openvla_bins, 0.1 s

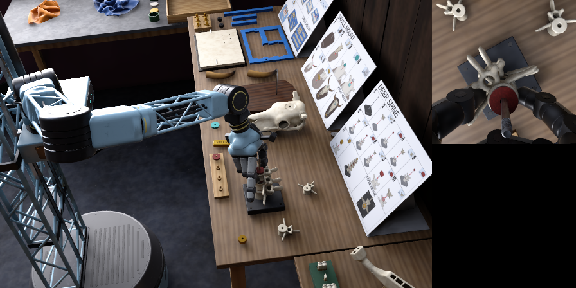R 134 89 1471, 34 78 52, -44 62 -65, 33, tips 0 -33 176, 30 125 157, 0 23 178, -30 -25 119. Base. Camera 2041, -8 -74 -67

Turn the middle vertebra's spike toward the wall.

128 128 128 130 136 136 30 128 128 128 128 128 128 128 128 128 128 128 128 128 128 128
